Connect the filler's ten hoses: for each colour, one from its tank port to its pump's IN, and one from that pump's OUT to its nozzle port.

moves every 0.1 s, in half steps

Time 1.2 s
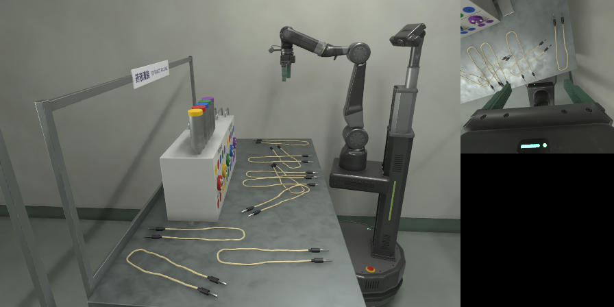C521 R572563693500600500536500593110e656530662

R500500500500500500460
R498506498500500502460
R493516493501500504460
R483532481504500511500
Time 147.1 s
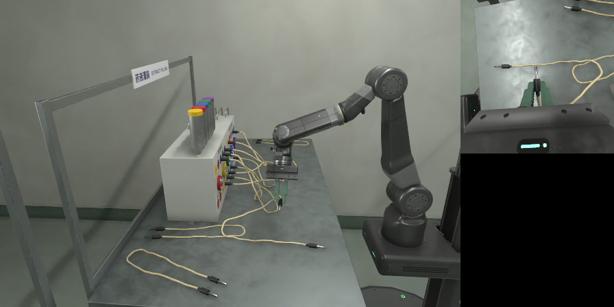C521 R535642497486587452404500529013e622542509

R475504552498560502500
R473506552498562502500
R473506554499562504500
R475506554499562504500
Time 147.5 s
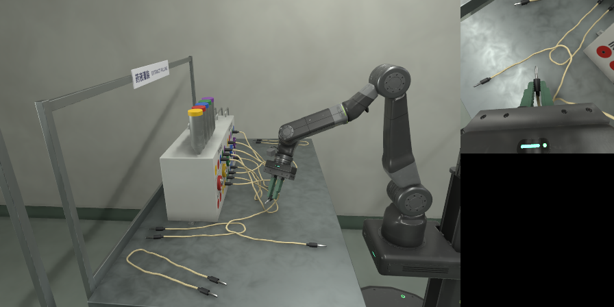C521 R529643509464585463428500569013e626541510

R473504552497562504500
R473506552499562504500
R473508554499562504500
R467508553501560504500
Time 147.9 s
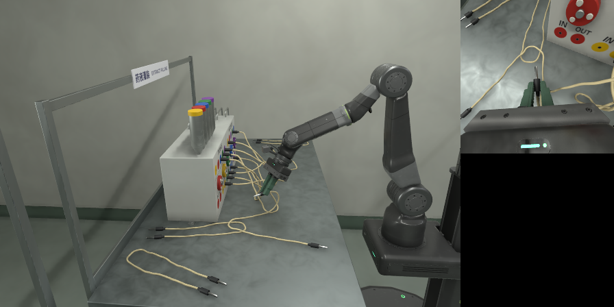C521 R523645521448583482468500595013e626541510

R461514554501558504500
R444524548501554504500
R427534542501544504500
R419542531500526502500
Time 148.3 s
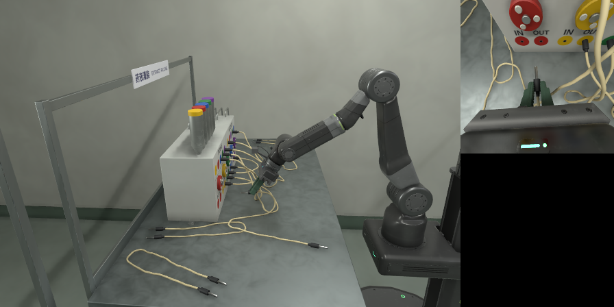C521 R510650532443582504508500600013e614545510

R426542520500512500500
R445532511
R467518507
R486506502500500502500
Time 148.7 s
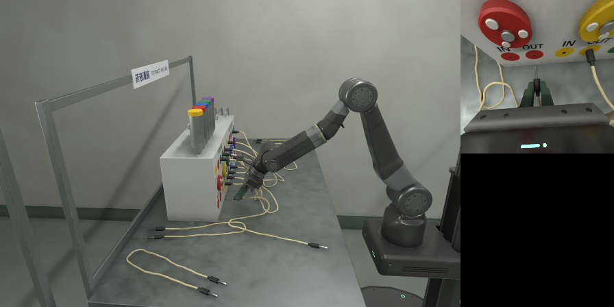C521 R497657535444582507513500599013e601552511

hold
hold
hold
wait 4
R502500498
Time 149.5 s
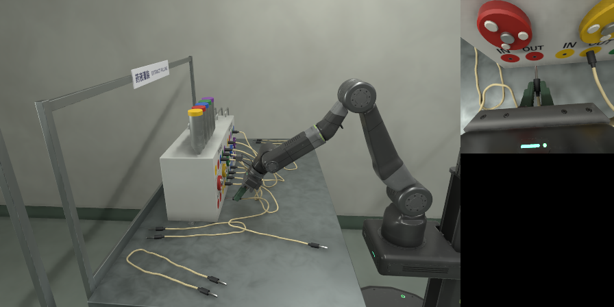C521 R497657535443582507513500599013e600552511

hold
hold
hold
R496492503
R490488503
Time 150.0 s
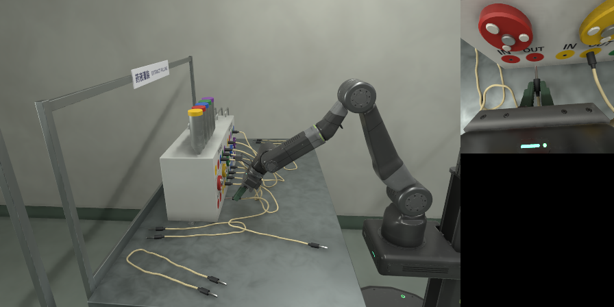C521 R496656535443582507513500599013e600552511

R484490502
R480492503500502502500
R480496503
R480496503
